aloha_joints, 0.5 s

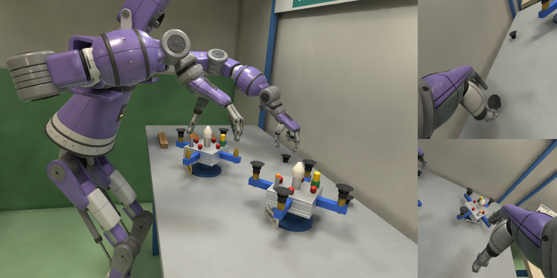R joints 109 94 -66 124 -100 71 -148, 433 -369 250, 0 0 -100, 100 0 0, 96, tips 15 -12 123, 21 106 124, 4 106 125, -13 107 122. L joints 122 25 -122 62 99 -30 16, 692 128 70, -1 0 -100, -92 39 1, 36, tips 15 -12 124, 15 -82 125, 6 -44 74, -10 -41 66. Torso joints 421. Base. Camera 502 -1101 468, -10 95 -31, 99 13 6
[2.124, 0.430, -2.129, 1.079, 1.733, -0.531, 0.276, 0.38, 0.015, -0.012, 0.124, 0.015, -0.082, 0.125, 0.006, -0.044, 0.074, -0.010, -0.041, 0.066, 1.900, 1.636, -1.147, 2.164, -1.739, 1.247, -2.575, 1.00, 0.015, -0.012, 0.123, 0.021, 0.106, 0.124, 0.004, 0.106, 0.125, -0.013, 0.107, 0.122, 0.421, 0.000, 0.000, 0.000]

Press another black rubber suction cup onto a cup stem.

[2.082, 0.396, -2.146, 1.022, 1.710, -0.495, 0.310, 0.38, 0.015, -0.012, 0.124, 0.015, -0.082, 0.125, 0.006, -0.044, 0.073, -0.010, -0.041, 0.065, 1.900, 1.636, -1.147, 2.164, -1.739, 1.246, -2.575, 1.00, 0.015, -0.012, 0.123, 0.021, 0.106, 0.124, 0.004, 0.106, 0.125, -0.013, 0.107, 0.122, 0.421, 0.000, 0.000, 0.000]
